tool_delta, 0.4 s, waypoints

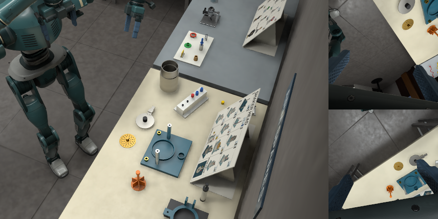R -356 891 1047, 0 100 0, 71 0 70, 110. L -117 1077 1260, -22 83 -50, 37 -41 -84, 110. Base. Camera 2294, 3 79 61, 100 -3 0

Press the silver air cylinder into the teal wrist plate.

R500500500 L517515554520533477500
